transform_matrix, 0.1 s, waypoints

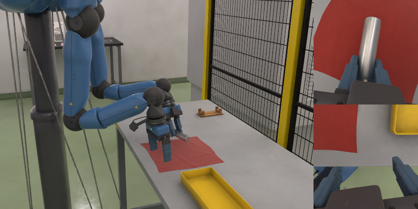R 340 -284 103, 11 5 -99, 39 -92 0, 94. L 443 -17 62, 22 -42 -88, -89 -46 -1, 29. Base. Camera 208 -1441 687, 10 94 -32, 99 -10 -1
right matrix: 0.915 0.388 0.112 0.340 0.385 -0.922 0.046 -0.284 0.121 0.001 -0.993 0.103; gripper: 0.094
left matrix: 0.407 -0.885 0.225 0.443 -0.781 -0.465 -0.417 -0.017 0.473 -0.006 -0.881 0.062; gripper: 0.029
base: 0.000 0.000 0.000

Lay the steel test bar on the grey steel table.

right matrix: 0.920 0.376 0.111 0.339 0.374 -0.927 0.039 -0.284 0.118 0.005 -0.993 0.103
left matrix: 0.230 -0.965 0.128 0.398 -0.848 -0.263 -0.460 -0.073 0.477 -0.003 -0.879 0.063; gripper: 0.000
base: 0.000 -0.001 0.000
